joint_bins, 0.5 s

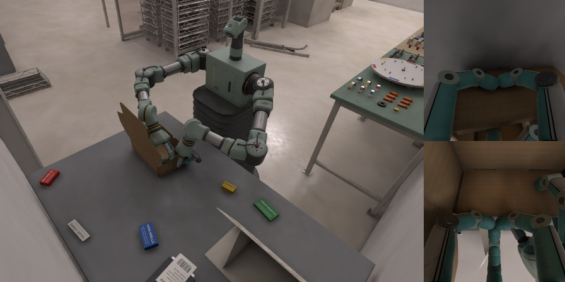R joints 87 13 -94 77 -88 57 74, 560 124 86, 3 65 -76, -85 42 32, 1, tips 0 -8 131, 6 6 132, -8 5 133. L joints 72 38 -76 112 -140 100 71, 495 119 24, 18 -20 -96, 86 51 5, 8, tips 0 13 131, 7 0 126, -13 -9 132. Torso joints 286. Base. Camera 1033 838 976, -54 -51 -67, -72 69 5

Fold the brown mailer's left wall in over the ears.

124 127 127 124 128 126 125 7 128 127 129 129 127 129 128 128 128 124 127 127 125 126 124 127 0 128 128 128 127 128 128 128 130 127 128 128 128 128
